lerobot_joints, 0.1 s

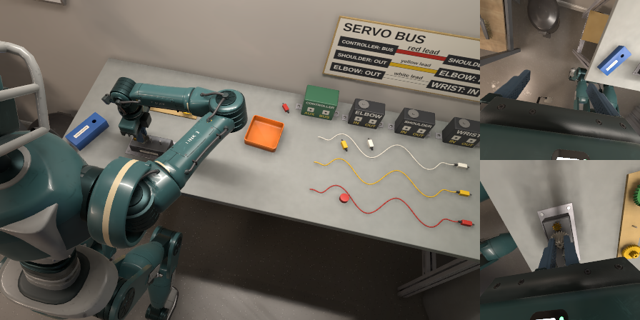R joints 89 27 -101 114 -95 80 -3, 364 -55 69, -1 0 -100, 100 1 -1, 16. L joints 6 112 7 117 115 -92 27, 332 395 268, 0 0 -100, 0 -100 0, 110. Torso joints 324. Base. Camera -179 -498 1031, 48 11 -87, 24 -97 1
{"right_j1.pos": 88.8, "right_j2.pos": 26.6, "right_j3.pos": -100.7, "right_j4.pos": 114.1, "right_j5.pos": -95.1, "right_j6.pos": 80.0, "right_j7.pos": -2.9, "right_grip.pos": 15, "left_j1.pos": 5.9, "left_j2.pos": 111.8, "left_j3.pos": 7.3, "left_j4.pos": 116.5, "left_j5.pos": 115.4, "left_j6.pos": -91.8, "left_j7.pos": 27.3, "left_grip.pos": 100, "t1.pos": 324.1, "forward.pos": 0.0, "left.pos": 0.0, "turn_left.pos": 0.0}

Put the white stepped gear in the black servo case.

{"right_j1.pos": 88.2, "right_j2.pos": 26.5, "right_j3.pos": -101.1, "right_j4.pos": 113.8, "right_j5.pos": -95.9, "right_j6.pos": 79.5, "right_j7.pos": -2.9, "right_grip.pos": 0, "left_j1.pos": 5.9, "left_j2.pos": 111.8, "left_j3.pos": 7.3, "left_j4.pos": 116.5, "left_j5.pos": 115.4, "left_j6.pos": -91.8, "left_j7.pos": 27.3, "left_grip.pos": 100, "t1.pos": 324.1, "forward.pos": 0.0, "left.pos": 0.0, "turn_left.pos": 0.0}
